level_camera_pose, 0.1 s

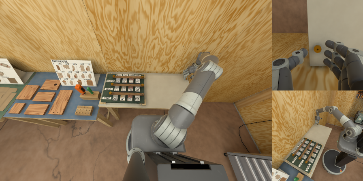R 593 821 653, 0 100 0, -100 0 7, 46, tips 0 -41 176, 30 29 178, 0 29 178, -30 30 178. Base. Camera 879, 0 87 50, 100 0 0
R648705413500600500400500507046t500500500i500500500m500500500r500500500 B500500500

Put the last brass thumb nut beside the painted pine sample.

R648705415500600500400500498040t500506499i500498499m500497500r500497499
